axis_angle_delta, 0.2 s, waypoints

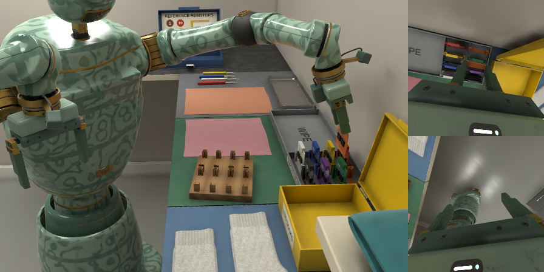R 417 -257 185, 0 0 -100, -2 -100 0, 110. L 723 297 170, 23 24 -94, 69 -72 -1, 39. Base. Camera 1088 -557 595, -61 65 -46, 74 68 -2

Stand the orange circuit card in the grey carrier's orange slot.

right position: 0.0 0.0 0.0; rotation: 0.82 0.57 0.02 0.1
left position: 3.0 1.6 -0.4; rotation: 0.06 -0.85 0.53 0.8; gripper: 3.1
base: 0.0 0.0 0.0
